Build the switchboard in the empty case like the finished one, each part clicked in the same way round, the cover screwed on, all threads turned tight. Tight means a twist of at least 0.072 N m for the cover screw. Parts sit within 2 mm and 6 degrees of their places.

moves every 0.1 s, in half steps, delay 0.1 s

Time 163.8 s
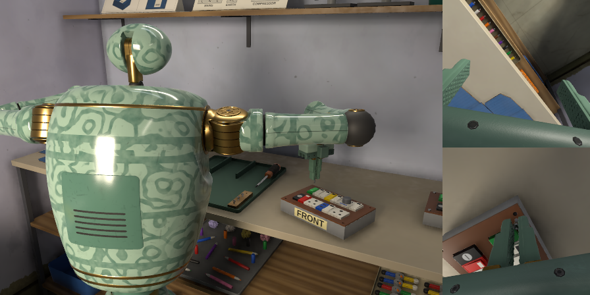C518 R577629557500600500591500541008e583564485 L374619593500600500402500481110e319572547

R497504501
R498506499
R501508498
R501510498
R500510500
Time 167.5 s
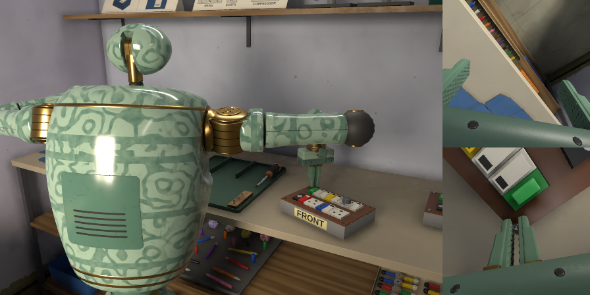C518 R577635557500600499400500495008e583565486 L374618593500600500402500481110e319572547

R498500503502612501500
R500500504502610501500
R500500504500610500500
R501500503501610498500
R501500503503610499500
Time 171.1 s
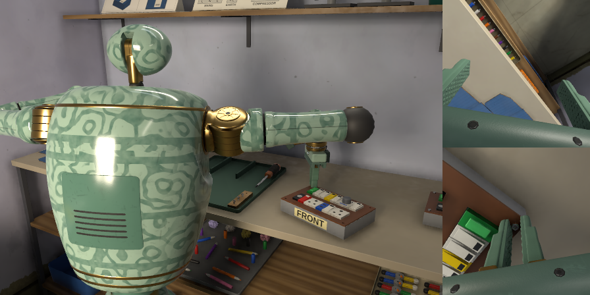C518 R577635557500600500477500597013e583563487 L374619593500600500402500481110e319572547

R498498499500388500500
R498498499500388500500
R500500500500388500500
R501500498500386500500
R500498500500388500500e500496500
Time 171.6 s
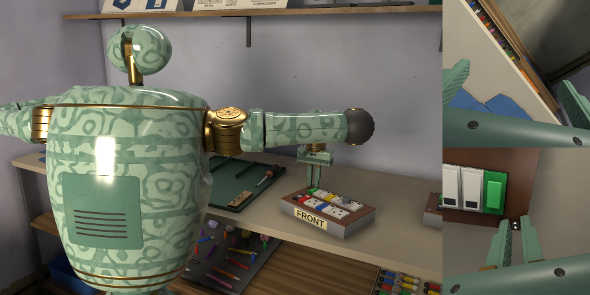C518 R577635557500600500404500528013e583564486 L374619593500600500402500481110e319572547

R500498500500388500500
R500498500500388500500
R499500497500388500500
R501498498502388501500
R500498500502388501500
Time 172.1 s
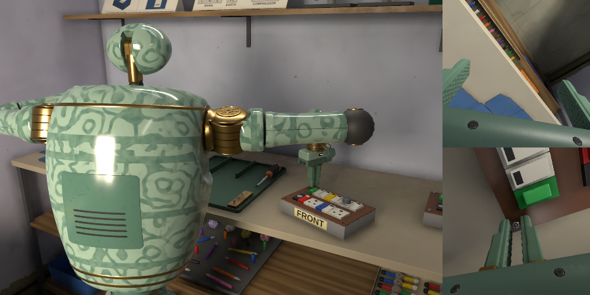C518 R577635557499600500429500430013e583564486 L374619593500600500402500481110e319571547

R500498500500388500500
R500500500501388498500
R498500499501390498500e502496501
R499498497500390500500
R500496500500388500500
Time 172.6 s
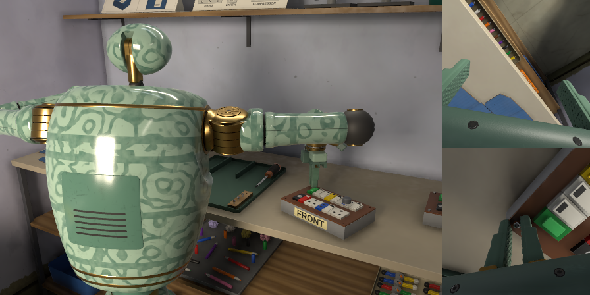C518 R577635557500600500526500403013e583564486 L374619593500600500402500481110e319571547

R501500498500386500500
R500498500502390501500
R500498500502404501500
R500500500500430500487
R501500498500490500500
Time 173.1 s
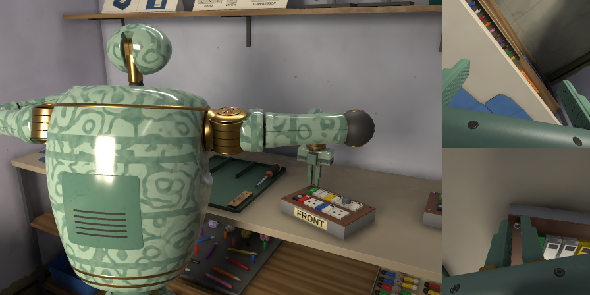C518 R577635557500600500592500462007e583565486 L374619593500600500402500481110e319571547

R498500499500550500500
R498500499500590500500
R498500499500612500500e502492501
R498500499500620500500
R498500499500618500500
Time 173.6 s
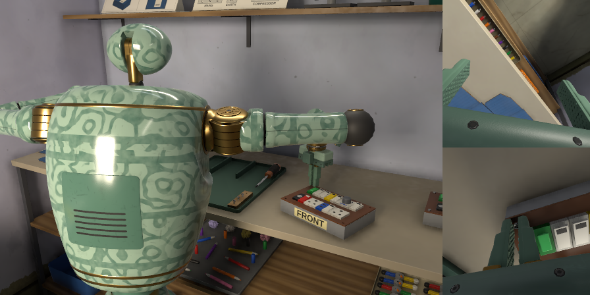C518 R577635557500600500536500407007e583564486 L374619593500600500402500481110e319571547

R498500499500618500500
R497500501499620502500
R497500501499622502500
R497500501500620500500
R499500502500618500500
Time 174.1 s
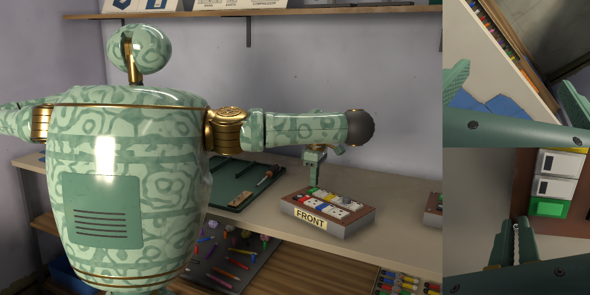C518 R577635557500600500432500427007e583564486 L374619593500600500402500481110e319571547

R499500502500618500500e503492504
R498500503500620500500
R498500503500622500500
R498500503502620501500
R501500503502620501500
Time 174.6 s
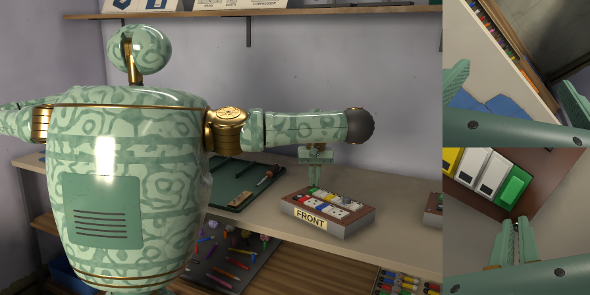C518 R577635557500600499404500529007e583564486 L374618593500600500402500481110e319571547

R501500503500620500500
R501500503501618498500
R501500503501620498500e502492501
R501500503500616500500
R501500503500602500500
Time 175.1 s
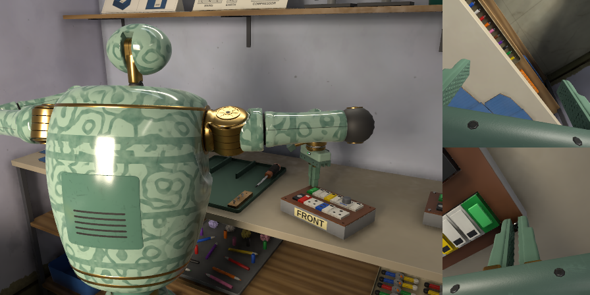C518 R577635557499600499484501599007e583563487 L374618593500600500402500481110e319571547

R502500501501582498500
R502500501501546498500
R502500501500516500500
hold
hold
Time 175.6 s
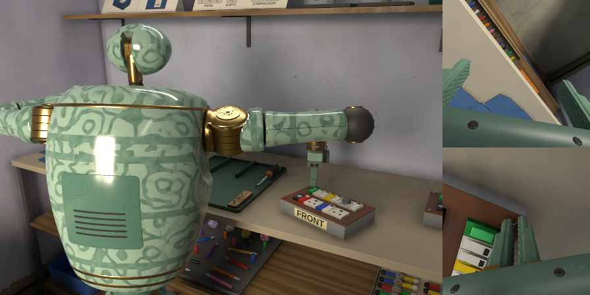C518 R577635557499600499523501597007e583563487 L374619593500600500402500481110e319571547

R502500501503470499510
R502500501503436499505
R500500500500410500500
R500500500500396500500
R500498500500390500500
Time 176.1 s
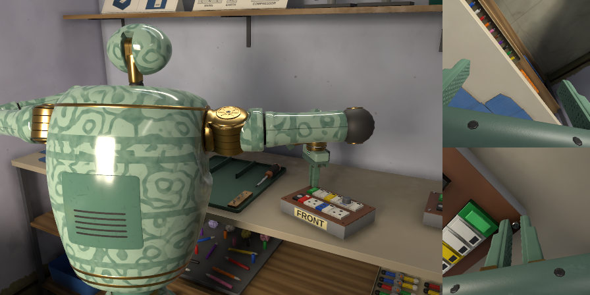C518 R577635557500600500462500592012e583563487 L374619593500600500402500481110e319571547

R501498498500388500500
R499500497502388501500e502496501
R500500500502388501500
R500498500501388498500
R499500497500388500500
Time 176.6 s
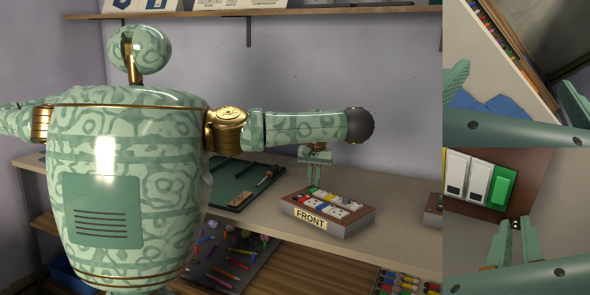C518 R577635557500600500401500512012e583563486 L374619593500600500402500481110e319571547

R501500498500388500500
R500498500500388500500
R500498500500388500500
R500500500500390500500
R500500500502388501500
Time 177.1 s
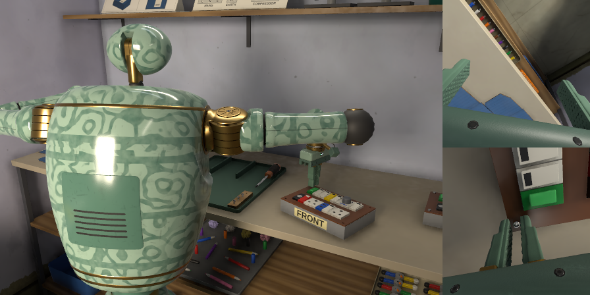C518 R577635557500600499441499419012e583564487 L374619593500600500402500481110e319571547

R498498499502388501500
R499498497501390498500e502494501
R501498498501388498500
R500498500502388501500
R501500498500386500500
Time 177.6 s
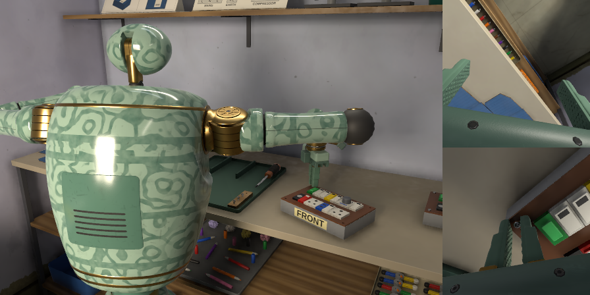C518 R577635557500600500541500409012e583564486 L374619593500600500402500481110e319571547

R500500500500388500500
R498500499500388500500
R500498500502388501500
R501498498502390501500
R501500498500404500500
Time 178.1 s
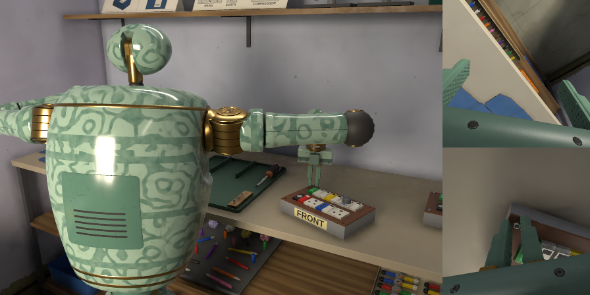C518 R577635557499600500600501491012e583565486 L374619593500600500402500481110e319571547

R500500500500430500488
R500498500500490500500
R500498500500550500500
R500498500500590500500e502492501
R500500500500610500500
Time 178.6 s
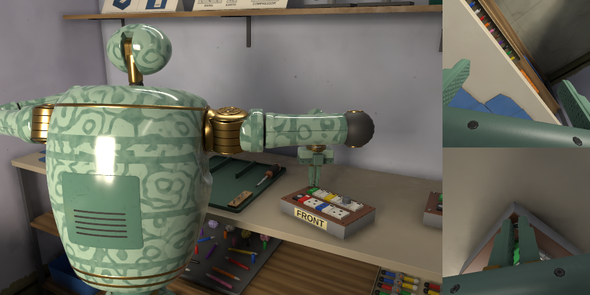C518 R577635557499600500598501483007e583565486 L374619593500600500402500481110e319571547

R498500499500616500500
R498500499500616500500
R498500499500620500500
R498500499498620499500
R498500499498618499500
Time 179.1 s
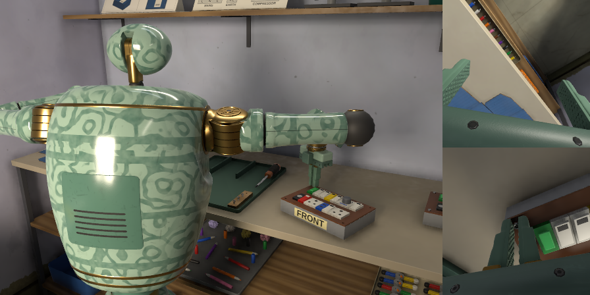C518 R577635557500600500528500404007e583565486 L374619593500600500402500481110e319571547

R497500501500618500500e502494501
R497500501500618500500
R497500501500618500500
R497500501500620500500
R499500502502618501500
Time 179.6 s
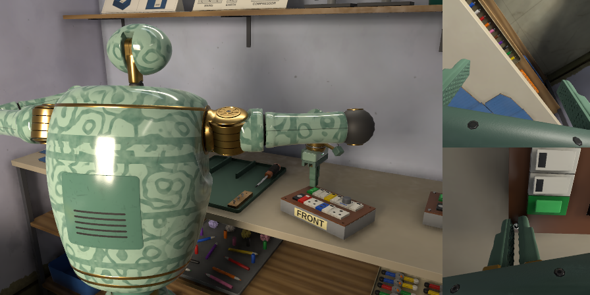C518 R577635557500600499426500433007e583564486 L374619593500600500402500481110e319571547

R499500502502618501500
R499500502500618500500e501494503
R499500502500618500500
R499500502500620500500
R499500502502618501500
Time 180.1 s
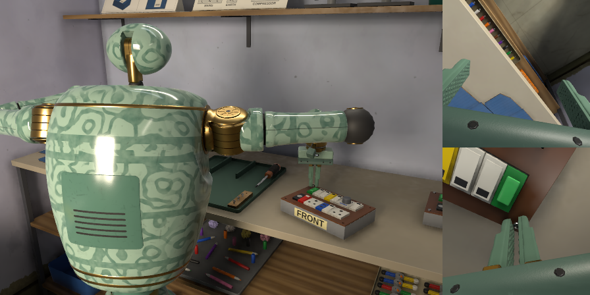C518 R577635557500600499407500538007e583564487 L374619593500600500402500481110e319571547

R501500503502616501500
R501500503500602500500
R501500503500580500500
R501500503501546498500
R501500503501516498500
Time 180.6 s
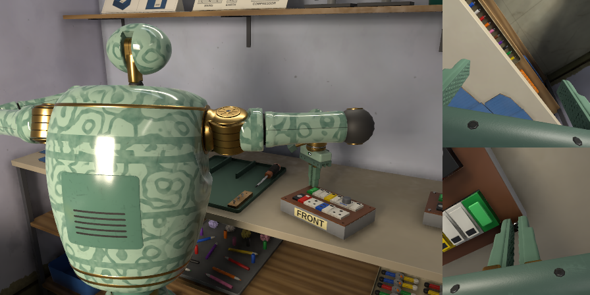C518 R577635557500600499464500593007e583564486 L374619593500600500402500481110e319571547

hold
hold
R500500500500500500500
hold
hold
hold
R500500500500500500500
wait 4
R500500500500498500500
Re497510496
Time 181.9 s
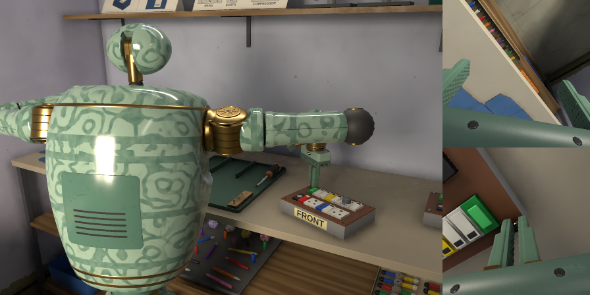C518 R577635557500600499466501594007e583564487 L374619593500600500402500481110e319571547

hold
R500498500e498514495
Re499516497
hold
R500498500503500499500e498510495
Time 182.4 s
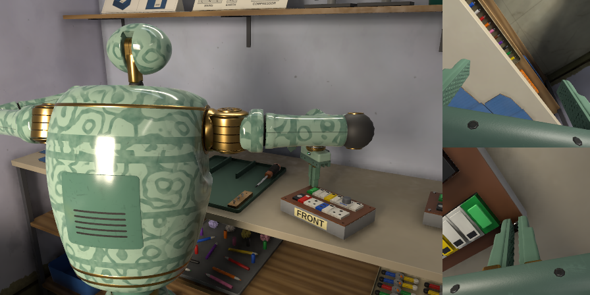C518 R576635557499600499466501594007e583567486 L374619593500600500402500481110e319571547

Re498514495
hold
Re498514499
hold
R500498500500498500500e499514497
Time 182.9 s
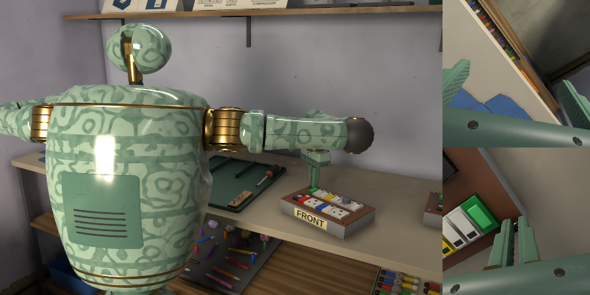C518 R576635557500600500466500594007e583570485 L374619593500600500402500481110e319571547

Re498520499
hold
Re497520501
R500498500500486500510e497528498
R501498503500456500505
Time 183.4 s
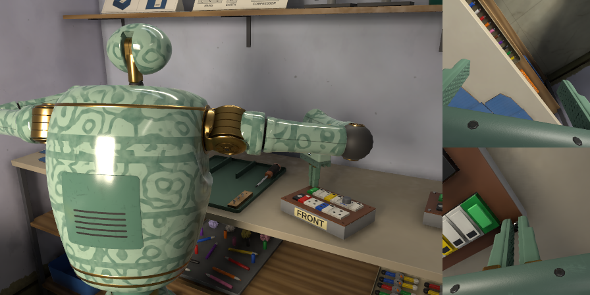C518 R577635557499600500464500593008e582576485 L374618593500600500402500481110e319571547

R501498503500426500500
R500498500500402500500
R499500497500390500500
R499500497500384500500
R498500499500384500500
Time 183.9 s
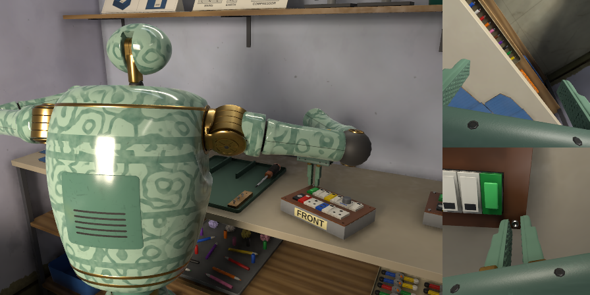C518 R577635557500600500407500537013e582578485 L374619593500600500402500481110e319571547

R498500499500382500500
R500500500500384500500
R501498498500384500500
R501498498500382500500e497514501
R500498500500384500500
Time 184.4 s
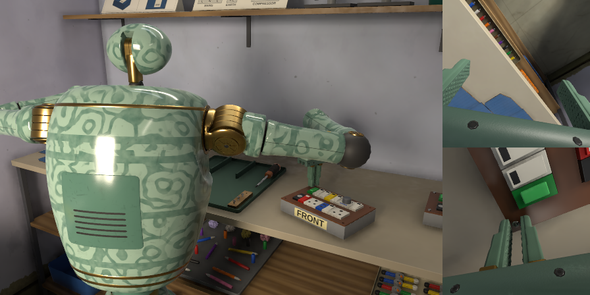C518 R577635557500600500425500434013e582580485 L374619593500600500402500481110e319571547

R498500499500384500500
R498500499500384500500
R501500498500386500500
R500498500500384500500
R500498500500384500500e495522502
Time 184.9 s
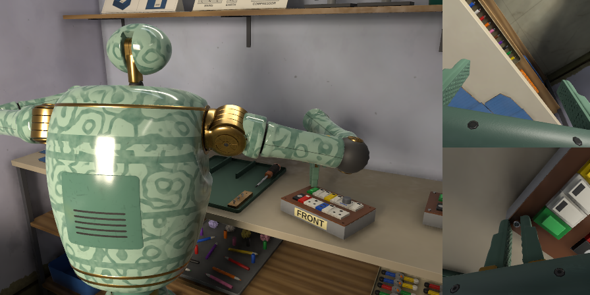C518 R577635557500600500525500403013e581583485 L374619593500600500402500481110e319571547

R498500499500384500500
R498500499500384500500
R500498500500386500500
R501500498500384500500e490528501
R501500498500382500500
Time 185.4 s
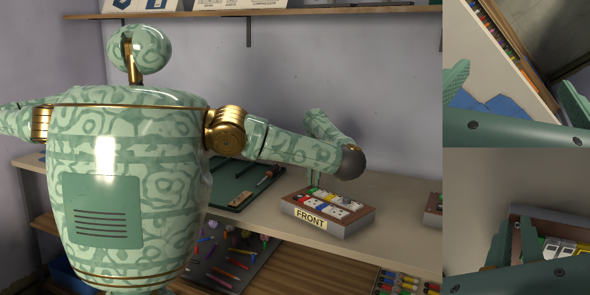C518 R577635557500600500598500478013e579590485 L374619593500600500402500481110e319571547

R500500500500392500500
R500498500500410500500
R498498499500450500487e495516502
R498500499500512500500
R498500499500568500500
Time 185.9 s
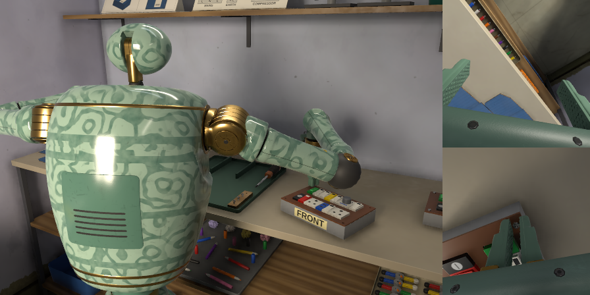C518 R577635557500600500587500549007e577594486 L374619593500600500402500481110e319571547

R499500497500602500500
R499500497500618500500e509474496
R499500497500620500500
R497500498500620500500
R497500498500622500500
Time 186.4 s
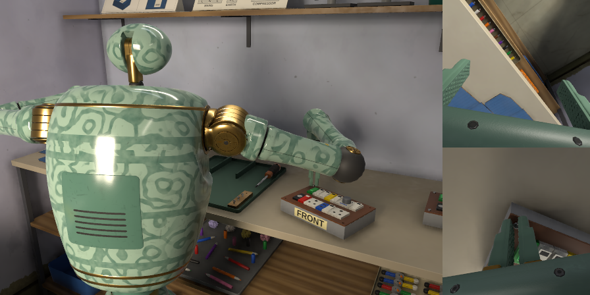C518 R577635557500600500589500455007e580586485 L374619593500600500402500481110e319571547

R497500498499622502500
R497500498501620503500
R497500498502620501500
R496500500500622500500
R496500500499620502500
